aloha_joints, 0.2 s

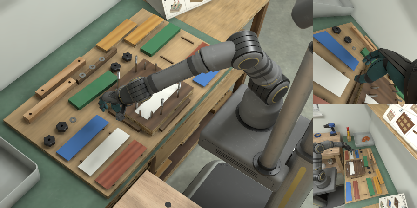R joints -71 28 -25 98 -31 37 75, 431 335 118, 0 -1 -100, 100 -4 0, 46, tips 12 10 105, 18 68 105, 4 69 105. Torso joints 495. Base. Camera -186 1043 1326, 34 -53 -78, -80 -59 6
[-1.244, 0.497, -0.434, 1.714, -0.534, 0.644, 1.312, 0.57, 0.012, 0.010, 0.105, 0.018, 0.068, 0.105, 0.004, 0.069, 0.105, 0.495, 0.000, 0.000, 0.000]

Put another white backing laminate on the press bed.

[-1.309, 0.655, -0.396, 1.579, -0.516, 0.672, 1.411, 0.57, 0.013, 0.010, 0.105, 0.018, 0.069, 0.105, 0.004, 0.069, 0.105, 0.495, 0.000, 0.000, 0.000]
